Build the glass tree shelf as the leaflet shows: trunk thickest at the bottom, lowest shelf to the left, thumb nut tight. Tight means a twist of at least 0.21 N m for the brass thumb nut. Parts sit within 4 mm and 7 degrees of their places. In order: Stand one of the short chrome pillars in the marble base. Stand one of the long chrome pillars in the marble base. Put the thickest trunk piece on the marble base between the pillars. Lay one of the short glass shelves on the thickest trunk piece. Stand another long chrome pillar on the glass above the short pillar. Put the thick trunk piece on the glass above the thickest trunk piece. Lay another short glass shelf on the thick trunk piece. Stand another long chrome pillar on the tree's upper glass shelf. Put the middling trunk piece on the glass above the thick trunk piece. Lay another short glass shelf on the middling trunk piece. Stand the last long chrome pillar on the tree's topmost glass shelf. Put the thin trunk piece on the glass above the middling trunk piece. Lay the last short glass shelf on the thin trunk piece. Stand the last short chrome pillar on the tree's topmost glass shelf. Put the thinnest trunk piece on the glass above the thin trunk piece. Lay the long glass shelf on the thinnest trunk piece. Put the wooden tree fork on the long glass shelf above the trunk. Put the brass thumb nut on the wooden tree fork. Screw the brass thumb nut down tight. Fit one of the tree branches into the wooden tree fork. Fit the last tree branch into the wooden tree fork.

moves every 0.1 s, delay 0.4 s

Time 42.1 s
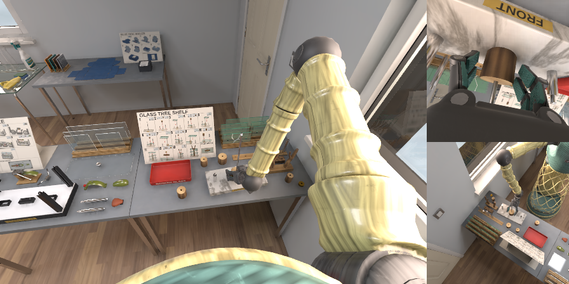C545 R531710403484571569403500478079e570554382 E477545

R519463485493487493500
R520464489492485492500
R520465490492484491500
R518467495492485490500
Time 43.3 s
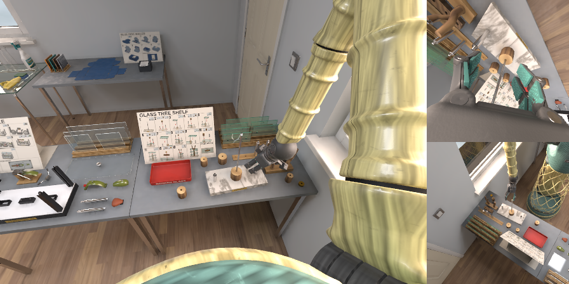C545 R550671390481589541426515434066e572499358 E477545

R500495551493489486490
R499496552493489486500
R498498552493489486493
R494501551494488487500
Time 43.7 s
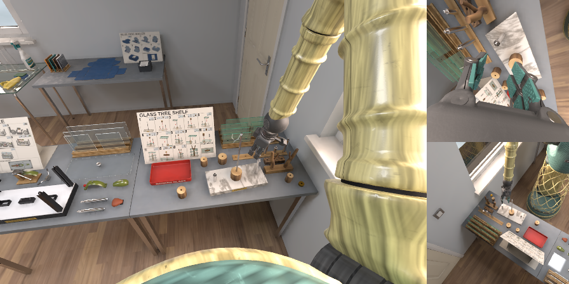C545 R552666407494596527442519421047e561495356 E477545

R492503551494488487500e475530520
R489506551494487488500e475535521
R487509551494486489500
R485512549494486489500
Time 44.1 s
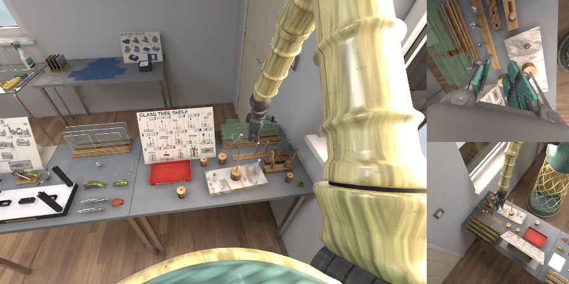C545 R552664429510598517461519410029e551501362 E477545

R483513549494486490500
R481514547494486490500
R482514544494486491500
R485516537495488493500
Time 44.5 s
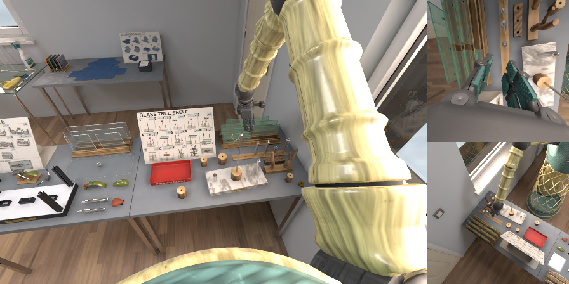C545 R548667451525596510482514403030e543516371 E477545

R489518529497491494500
R493519518499494496500
R496517509500497498500
R499512503
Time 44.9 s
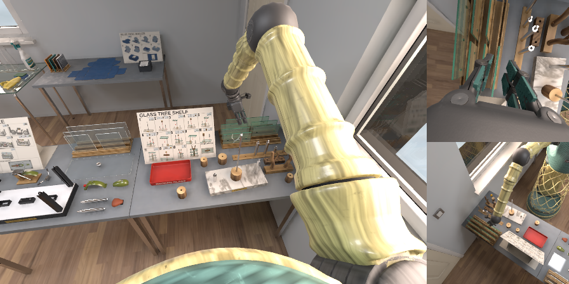C545 R540673471537593505504504400030e535538379 E477545

R500507500
R500502500
hold
hold
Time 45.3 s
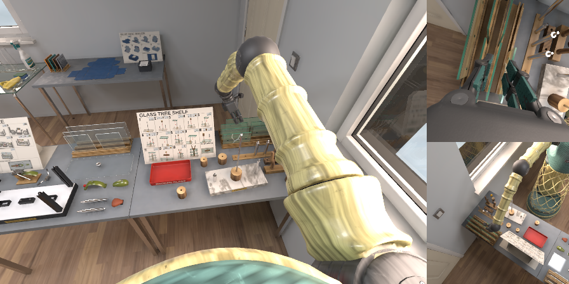C545 R537680480542591505513499401030e530555382 E477545

hold
hold
hold
hold
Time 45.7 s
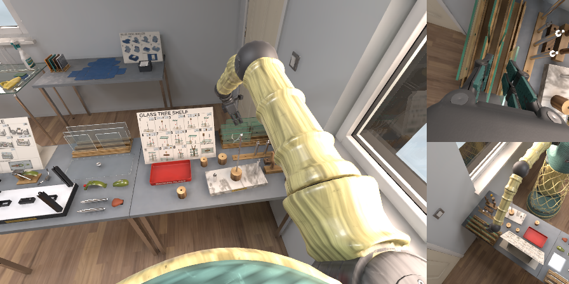C545 R537682480542591506513500401030e530556382 E477545

R500510499
R500521499
R500528499
R500528500
R500527499
R499524499
R499517499
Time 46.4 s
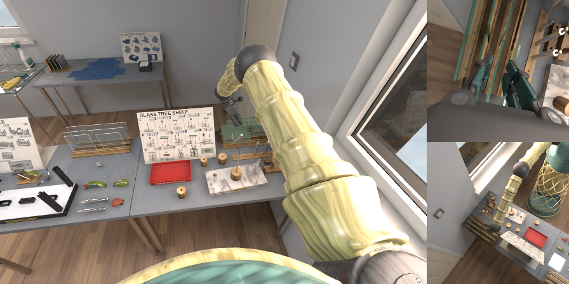C545 R537687480542591506513500401030e530560383 E477545

R500511499
hold
hold
R499499500500499500470
